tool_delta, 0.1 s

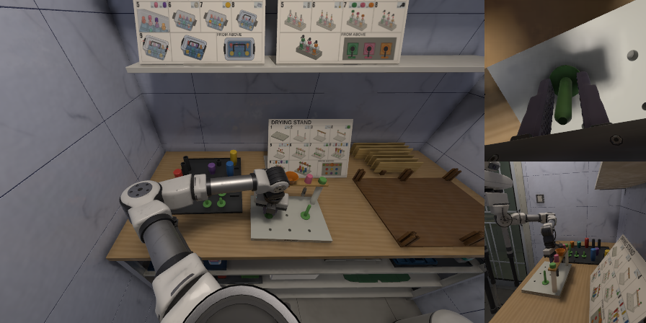R 111 591 384, 3 99 15, 98 0 -21, 26. Base. Camera 636, 0 65 76, 100 0 0

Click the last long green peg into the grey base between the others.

R502500489500500500500
